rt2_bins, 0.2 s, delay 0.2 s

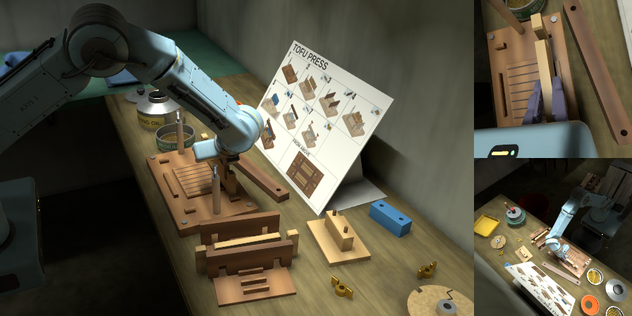R 623 25 86, 0 68 -73, 100 1 0, 13. Camera 310 -851 669, 32 78 -54, 92 -38 0

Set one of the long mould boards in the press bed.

0 128 128 127 128 128 128 255
